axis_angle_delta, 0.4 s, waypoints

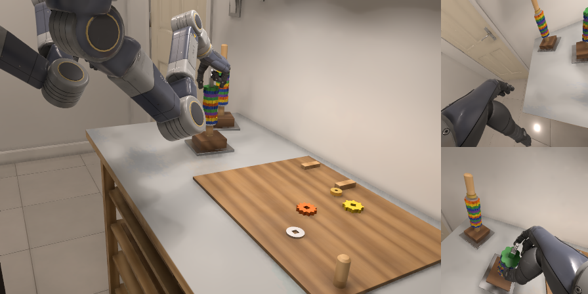R 639 -206 214, 26 26 -93, 72 -70 0, 36, tips 15 12 124, 15 82 125, 6 43 69, -10 41 61, -22 40 55. L 489 163 240, 0 0 -100, -100 0 0, 96, tips 15 12 123, 21 -106 124, 4 -106 125, -13 -107 122, -28 -104 102. Base. Camera -504 -727 501, 86 36 -37, 40 -91 5

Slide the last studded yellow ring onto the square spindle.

right position: -0.8 -0.8 0.2; gripper: 3.9; thumb: 0.0 -0.2 0.0; index: 0.0 0.2 0.0; middle: 0.0 0.0 0.5; ring: 0.0 -0.1 0.4; little: 0.0 0.0 0.3
left position: 0.0 0.0 0.0; rotation: -0.56 -0.83 0.00 0.1
base: 0.0 0.0 0.0
